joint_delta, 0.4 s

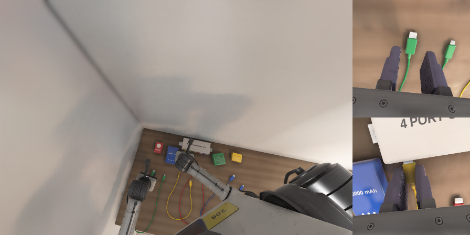R joints -20 0 -26 101 -26 -76 69, 268 -116 34, 24 -21 -95, -65 -76 0, 15. L joints -15 22 -37 110 10 -67 -7, 256 112 59, 21 -23 -95, -74 -68 0, 31. Torso joints 573. Base. Head -29 69. Camera 209 -27 896, 32 -17 -93, -48 -88 0

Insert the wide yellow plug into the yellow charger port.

R517507513498515497486485 L504497499497500499499500 B500500500 E501500
